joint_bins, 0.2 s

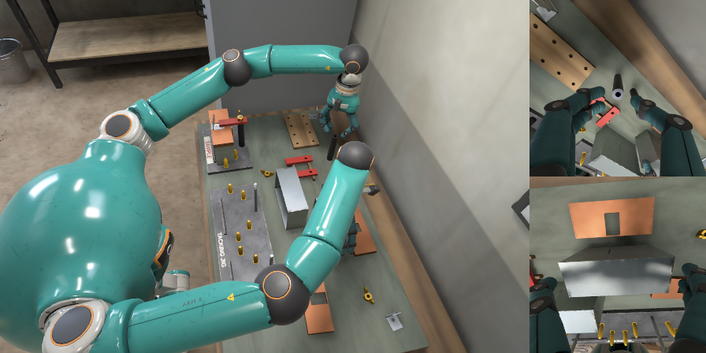R joints 125 29 -75 59 -81 96 -36, 582 28 108, 0 1 -100, 8 -100 -1, 126, tips 0 -91 136, 12 90 137, -12 90 137. L joints 122 60 -81 51 -79 99 -25, 649 308 140, 0 -1 -100, 71 -70 0, 35, tips 0 26 145, 12 -25 146, -12 -25 146. Torso joints 387. Base. Camera 350 -397 854, 8 61 -79, 99 -11 1

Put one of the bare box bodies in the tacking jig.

126 128 127 129 127 126 128 255 128 129 128 128 127 128 128 127 128 128 128 128 128 128 128 128 70 128 128 128 128 128 128 128 128 128 128 128 128 128
